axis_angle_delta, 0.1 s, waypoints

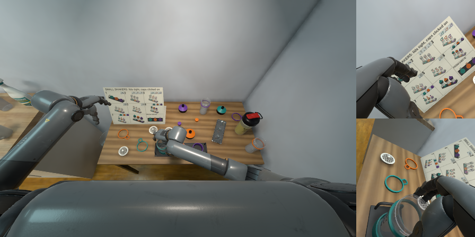R 388 98 944, 0 0 -100, 50 86 0, 85, tips 16 -4 124, 28 97 125, 6 98 125, -13 40 66. L 468 390 1154, -1 0 -100, -100 9 1, 96, tips 17 13 122, 29 -106 123, 6 -107 125, -18 -107 121. Base. Head 0 58. Camera 119 0 1655, 53 0 -85, 0 -100 0

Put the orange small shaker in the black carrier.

right position: 0.0 0.1 2.7; rotation: -0.17 -0.53 -0.83 0.4; gripper: 8.6; thumb: 0.0 0.0 0.0; index: 0.0 0.0 0.0; middle: 0.0 0.0 0.0; ring: 0.0 0.0 0.0
left position: 0.1 0.0 0.0; rotation: 0.56 -0.80 0.22 0.4; thumb: 0.0 0.0 0.0; index: 0.0 0.0 0.0; middle: 0.0 0.0 0.0
base: 0.0 0.0 0.0
head: -0.6 -0.2
